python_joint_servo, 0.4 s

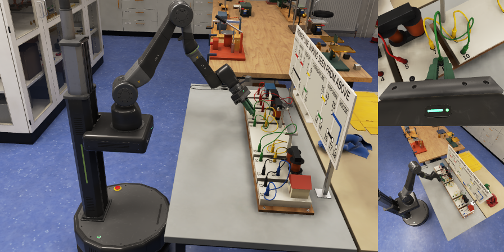R joints -14 43 101 -90 24 120, 667 51 84, 61 -28 -74, -41 -91 0, 11. Torso joints 425. Base. Camera 452 -1514 854, -5 87 -49, 100 7 2
arm.servo_j([-0.236, 0.757, 1.758, -1.571, 0.426, 2.092])
arm.gripper.move(0.011)
torso.move(0.425)
base.move(0.000, 0.000, 0.000)

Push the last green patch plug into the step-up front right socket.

arm.servo_j([-0.233, 0.776, 1.755, -1.585, 0.420, 2.106])
arm.gripper.move(0.000)
